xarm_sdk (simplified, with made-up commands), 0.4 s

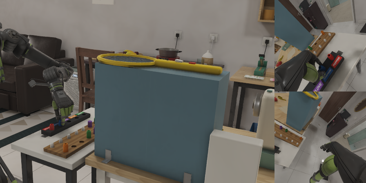R 482 -124 288, 0 0 -100, 100 0 0, 96, tips 15 -12 123, 21 106 124, 4 106 125, -13 107 122, -28 104 102. L 492 165 38, 3 -2 -100, -97 24 -4, 10, tips 15 -30 124, 16 -65 125, 7 -44 64, -11 -42 57, -22 -41 52. Base. Camera 1472 -647 538, -55 79 -27, 81 58 4
right.set_servo_cartesian([482.3, -124.1, 287.6, -179.9, 0.1, 90.0])
right.set_gripper_position(850)
right.move_thumb(14.9, -12.0, 123.1)
right.move_index(21.1, 105.7, 124.2)
right.move_middle(3.9, 106.3, 125.3)
right.move_ring(-12.6, 106.7, 121.6)
right.move_little(-28.2, 104.4, 102.2)
left.set_servo_cartesian([491.8, 165.2, 37.6, -177.8, -0.4, -103.7])
left.set_gripper_position(88)
left.move_thumb(15.4, -29.9, 123.9)
left.move_index(15.8, -65.4, 125.2)
left.move_middle(6.5, -44.4, 64.1)
left.move_ring(-10.5, -42.5, 57.2)
left.move_little(-22.0, -41.5, 52.4)
base.move(0.0, 0.0, 0.0)

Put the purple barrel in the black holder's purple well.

right.set_servo_cartesian([482.4, -124.1, 287.6, -179.9, 0.0, 90.0])
left.set_servo_cartesian([503.2, 168.8, 62.8, -177.8, -0.4, -103.7])
left.set_gripper_position(160)
left.move_thumb(15.4, -23.9, 123.9)
left.move_index(14.8, -69.7, 125.2)
left.move_middle(6.6, -44.2, 70.2)
left.move_ring(-9.4, -40.3, 62.8)
left.move_little(-22.2, -40.5, 56.9)
base.move(0.2, 0.0, 0.0)
